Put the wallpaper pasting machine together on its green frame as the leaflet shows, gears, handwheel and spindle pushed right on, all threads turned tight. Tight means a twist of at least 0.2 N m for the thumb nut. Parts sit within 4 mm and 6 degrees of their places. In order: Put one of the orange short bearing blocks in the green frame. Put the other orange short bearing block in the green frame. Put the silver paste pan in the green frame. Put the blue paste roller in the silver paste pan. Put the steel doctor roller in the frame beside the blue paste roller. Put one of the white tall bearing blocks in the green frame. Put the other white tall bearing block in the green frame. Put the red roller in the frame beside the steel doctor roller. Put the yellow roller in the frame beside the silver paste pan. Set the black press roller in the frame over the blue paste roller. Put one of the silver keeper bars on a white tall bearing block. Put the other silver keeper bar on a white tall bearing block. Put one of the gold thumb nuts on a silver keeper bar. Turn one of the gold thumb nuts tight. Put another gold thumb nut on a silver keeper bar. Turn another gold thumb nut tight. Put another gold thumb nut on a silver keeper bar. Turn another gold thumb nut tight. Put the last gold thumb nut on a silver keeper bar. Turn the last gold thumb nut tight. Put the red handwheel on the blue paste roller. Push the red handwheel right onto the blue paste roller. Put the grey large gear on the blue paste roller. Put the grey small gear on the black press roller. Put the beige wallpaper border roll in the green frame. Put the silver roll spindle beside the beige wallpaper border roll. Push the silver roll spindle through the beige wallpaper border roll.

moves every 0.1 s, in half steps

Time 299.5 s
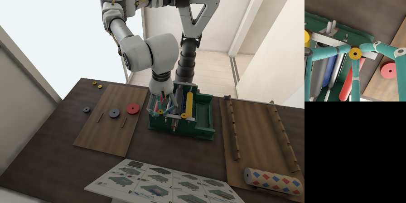C551 R505622333500600500408500539020t500484699i514507699m486509699e462547411

R503496503499644502500
R503496503499644502500
R503496503500644500500
R503496503500644500500
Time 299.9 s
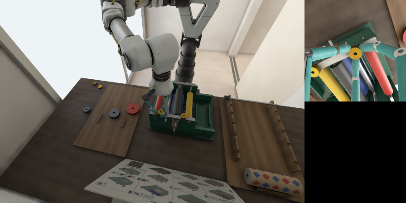C551 R505623334500600500474500596020t500484699i514507699m486509699e462546412

R504496501500644500500
R504496501500644500500e503490500
R504496501500644500500
R504496501500644500500
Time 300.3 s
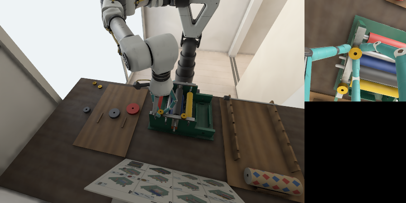C551 R505623334500600500551500586020t500484699i515507699m487510699e462545412

R504496501499644502500m517486492
R504496501500644500500
R504496501500644500500
R503496500500644500500
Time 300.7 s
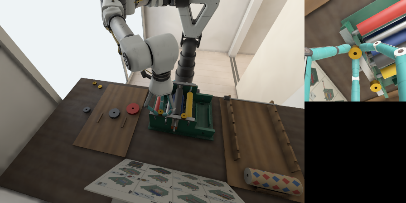C551 R505623334500600500597500523020t500484699i515507699m486509698e462544412

R503496500500644500500i479491492
R503496500499644502500
R503496500499644502500
R503496500500636500500
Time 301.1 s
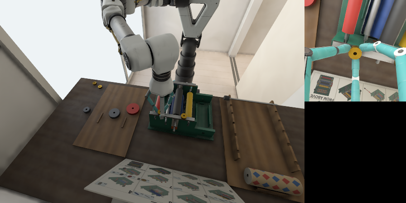C551 R505623334500600500584500446020t500484699i514507699m486509698e462543412

R503496500500598500500
R502496501500556500500
hold
hold
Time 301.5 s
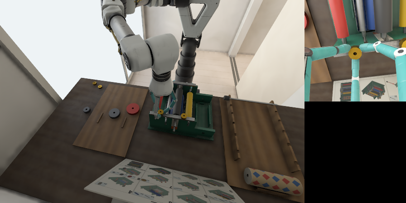C551 R505623334500600500562500421020t500484699i514507699m486509698e463543412

hold
hold
R503496500500498500500t500508498i490495497m509494497
R503496500500492500500t500501500i499500500m500500501
R504496501500474500500t500499500i501500500m499500500
